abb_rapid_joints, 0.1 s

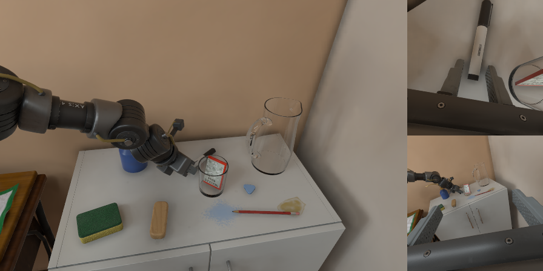R joints 69 42 -40 144 -44 -15 -68, 413 -35 332, 30 95 -7, 95 -31 -5, 110. L joints 7 99 -35 89 -32 -12 -56, 433 781 19, 48 37 -80, 61 -80 0, 35. Torso joints 601. Camera 353 228 572, 17 77 -61, 98 -19 4
T_ROB_R: MoveAbsJ [68.7,42.1,-39.6,143.8,-44.1,-14.7,-68.0], vmax, fine, tool0;
T_ROB_R: g_MoveTo 110.0;
T_ROB_L: MoveAbsJ [7.4,99.2,-35.1,89.2,-32.2,-12.4,-55.5], vmax, fine, tool0;
T_ROB_L: g_MoveTo 35.3;
Set_torso [600.7];

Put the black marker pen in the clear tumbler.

T_ROB_L: MoveAbsJ [7.3,99.3,-35.3,89.0,-31.7,-11.9,-56.0], vmax, fine, tool0;
T_ROB_L: g_MoveTo 10.3;
